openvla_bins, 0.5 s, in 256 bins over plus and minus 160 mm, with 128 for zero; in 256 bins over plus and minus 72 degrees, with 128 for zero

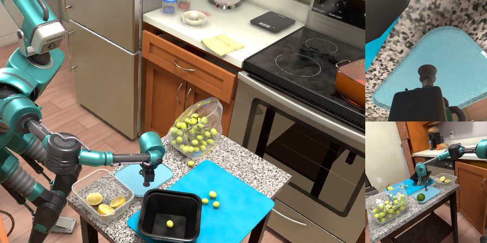R -125 217 1415, -14 78 61, -97 1 -23, 0. Camera 1817, 8 -79 -61

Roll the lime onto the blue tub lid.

123 133 120 128 126 127 0
